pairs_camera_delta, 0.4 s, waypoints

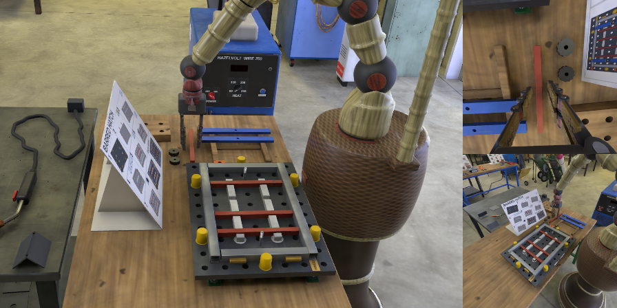R -141 -42 1784, -6 85 52, -99 0 -12, 36. Base. Camera 933, 7 -85 -52

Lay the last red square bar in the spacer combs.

position x=+0 y=+6 z=+4 grip=-36 | base forward=+0 left=+0 turn_left=+0.0
